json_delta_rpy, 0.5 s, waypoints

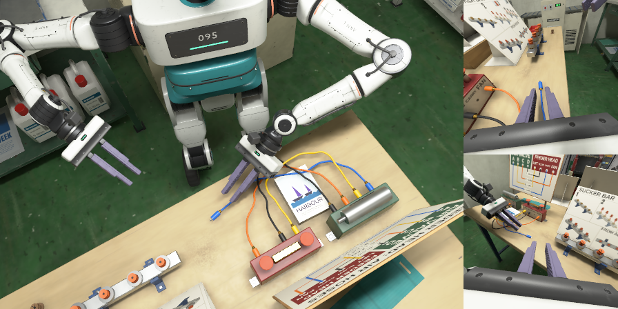R 402 -266 196, 59 59 -55, 71 -71 0, 24. L 458 -26 63, 43 -69 -58, -85 -52 -1, 23. Base. Camera 840 -25 1136, -42 2 -91, 20 98 -7

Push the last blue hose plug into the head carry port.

{"right": {"position": {"x": 0.1, "y": -0.3, "z": 0.0}}, "left": {"position": {"x": 30.7, "y": -48.6, "z": -46.9}, "rotation": {"roll": 0.5, "pitch": 0.1, "yaw": 0.4}}, "base": {"forward": 0.1, "left": 0.0, "turn_left": 0.0}}
